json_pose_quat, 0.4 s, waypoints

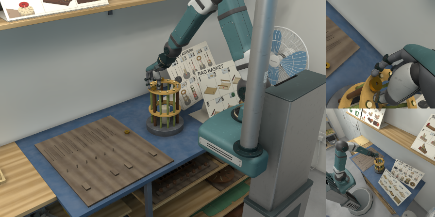R 577 31 1098, 0 0 -100, 100 3 0, 13, tips 2 27 124, 28 64 126, 7 45 69. Base. Camera -541 906 1764, 67 -56 -48, -65 -76 -2
{"arm": {"position": [0.577, 0.031, 1.098], "rotation": [0.000, 0.697, 0.717, 0.001], "gripper": 0.013, "thumb": [0.002, 0.027, 0.124], "index": [0.028, 0.064, 0.126], "middle": [0.007, 0.045, 0.069]}, "base": [0.000, 0.000, 0.000]}

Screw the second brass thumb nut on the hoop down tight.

{"arm": {"position": [0.577, 0.031, 1.099], "rotation": [0.000, 0.691, 0.723, 0.002], "gripper": 0.000, "thumb": [0.009, 0.042, 0.124], "index": [0.024, 0.048, 0.123], "middle": [0.007, 0.045, 0.068]}, "base": [0.001, 0.000, 0.000]}
